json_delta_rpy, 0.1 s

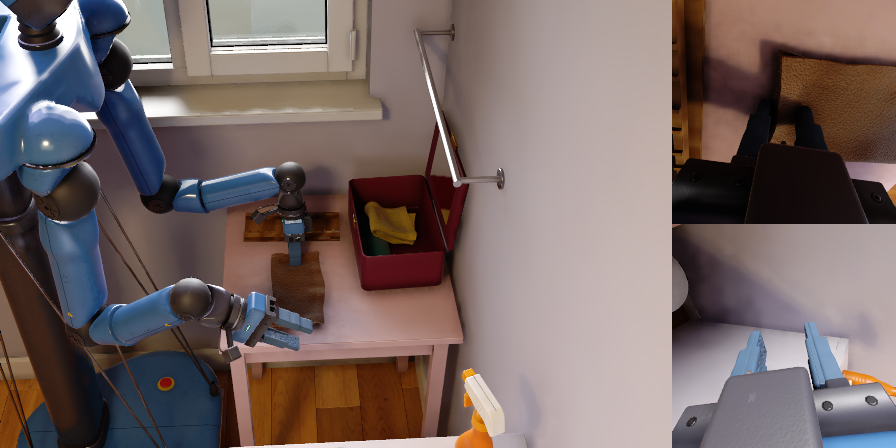R 477 -315 251, 87 1 -49, 49 0 87, 42. L 466 150 16, 1 -18 -98, 7 -98 18, 29. Base. Camera 495 -1392 1468, 4 75 -66, 100 -5 0

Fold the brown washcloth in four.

{"left": {"position": {"x": -0.1, "y": -1.3, "z": 0.0}, "rotation": {"roll": -0.3, "pitch": -0.3, "yaw": -0.1}, "grip": 0.28}}
